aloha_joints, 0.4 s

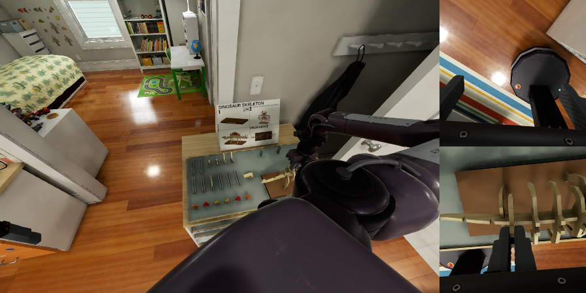R joints 73 118 -102 106 -62 1 106, 189 -580 992, 0 0 -100, -50 -87 0, 4. L joints 146 53 -135 117 -80 29 144, 420 275 1220, 0 0 -100, 0 -100 0, 110. Torso joints 878. Base. Head -40 48. Camera 114 -52 1588, 51 -43 -75, -64 -77 0
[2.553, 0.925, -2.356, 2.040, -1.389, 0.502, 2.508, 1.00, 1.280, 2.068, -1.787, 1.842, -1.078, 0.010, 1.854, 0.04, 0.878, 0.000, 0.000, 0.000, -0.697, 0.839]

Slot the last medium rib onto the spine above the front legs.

[2.553, 0.925, -2.356, 2.041, -1.389, 0.502, 2.508, 1.00, 1.277, 2.053, -1.812, 1.830, -1.050, 0.007, 1.854, 0.00, 0.878, 0.000, 0.000, 0.000, -0.696, 0.839]
